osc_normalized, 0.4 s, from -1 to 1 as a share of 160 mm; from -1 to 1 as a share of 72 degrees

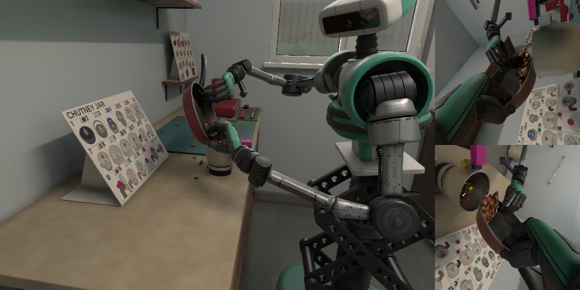R 554 -56 1054, 83 41 -38, -50 85 -18, 0, tips 16 40 124, 22 52 126, 5 52 125, -13 55 121, -27 53 108. L 515 124 961, 97 -21 -8, 12 79 -60, 0, tips 16 -39 124, 22 -51 126, 4 -51 125, -12 -53 120, -27 -58 109. Base. Camera 332 1004 1244, 16 -94 -32, -98 -17 3

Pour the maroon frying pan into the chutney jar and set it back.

[0.005, 0.009, 0.005, -0.010, -0.006, 0.007, 1.00, 0.000, 0.000, 0.000, 0.000, 0.000, 0.000, 0.000, 0.000, 0.000, 0.000, 0.000, 0.000, 0.000, 0.000, 0.000, -0.009, 0.001, -0.003, -0.010, -0.002, 0.007, 1.00, 0.008, -0.006, 0.000, 0.006, -0.006, 0.000, 0.000, 0.000, 0.000, 0.004, 0.012, 0.001, 0.000, 0.000, 0.000, -0.001, 0.000, 0.000]
